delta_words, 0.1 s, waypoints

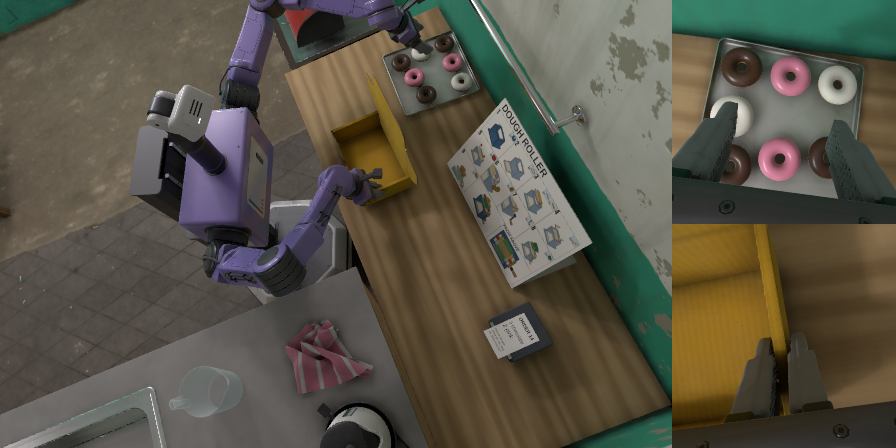R -120 1344 534, 47 87 17, 35 0 -94, 14. L 34 1237 969, 52 84 16, 29 0 -96, 74. Base. Camera 1410, -17 94 31, 98 18 0

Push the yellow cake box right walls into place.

R right 20 near 50 tipaway 0 close 3 L right 0 B500500500
